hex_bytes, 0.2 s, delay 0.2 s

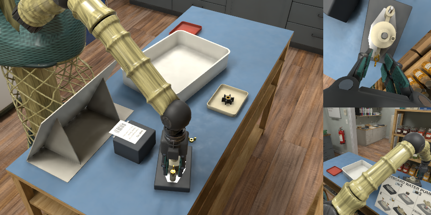R 42 896 717, 0 100 1, 99 0 -13, 34. Base. Camera 989, 0 67 75, 100 0 0

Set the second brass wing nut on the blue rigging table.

8028047D37FF806AE9B24800800800
